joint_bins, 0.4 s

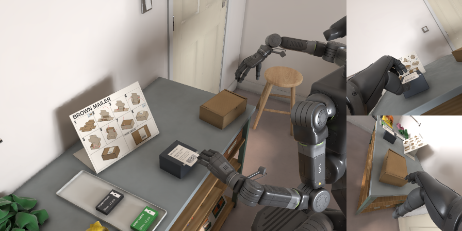R joints 82 39 -73 86 107 -60 -41, 542 -85 905, 4 16 -99, 19 97 16, 96, tips 15 -13 123, 21 106 124, 4 106 125, -12 107 121, -28 103 103. L joints -14 0 78 123 102 -68 -53, 253 485 887, 82 -8 -57, -57 -14 -81, 31, tips 15 -24 124, 21 -70 126, 4 -70 125, -12 -71 122, -28 -73 109. Torso joints 226. Base. Camera -430 1224 1831, 62 -52 -59, -64 -77 0

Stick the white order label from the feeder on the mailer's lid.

128 128 128 128 128 128 128 255 128 128 128 128 128 128 128 128 128 128 128 128 128 128 128 129 123 118 112 146 134 96 83 128 128 128 128 128 128 128 128 128 128 128 128 128 128 128 128 128 128 128
